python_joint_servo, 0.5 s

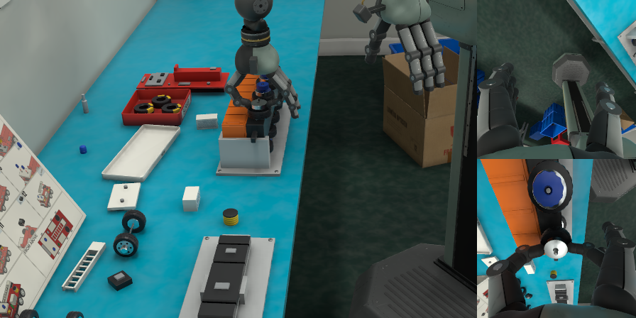R joints 116 24 -121 110 -64 15 30, 495 -114 132, 1 0 -100, -79 61 -1, 32, tips 0 -27 129, 23 78 145, 0 23 130, -23 78 145. L joints -27 137 50 124 -74 39 -109, 420 243 318, 0 0 -100, 0 -100 0, 126, tips 0 76 145, 23 -74 147, 0 -74 147, -23 -74 147. Torso joints 687. Base. Camera 1194 1143 808, -40 -78 -49, -87 49 -7
right.servo_j([2.021, 0.426, -2.104, 1.912, -1.116, 0.263, 0.530])
right.gripper.move(0.032)
right.move_thumb(0.000, -0.027, 0.129)
right.move_index(0.023, 0.078, 0.145)
right.move_middle(0.000, 0.023, 0.130)
right.move_ring(-0.023, 0.078, 0.145)
left.servo_j([-0.475, 2.387, 0.880, 2.165, -1.287, 0.689, -1.904])
left.gripper.move(0.126)
left.move_thumb(0.000, 0.076, 0.145)
left.move_index(0.023, -0.074, 0.147)
left.move_middle(0.000, -0.074, 0.147)
left.move_ring(-0.023, -0.074, 0.147)
torso.move(0.687)
base.move(0.000, 0.000, 0.000)

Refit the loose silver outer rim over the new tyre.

right.servo_j([2.065, 0.434, -2.074, 1.918, -1.151, 0.312, 0.531])
right.gripper.move(0.043)
right.move_thumb(0.000, -0.031, 0.129)
right.move_index(0.023, 0.095, 0.136)
right.move_middle(0.000, 0.029, 0.130)
right.move_ring(-0.023, 0.095, 0.135)
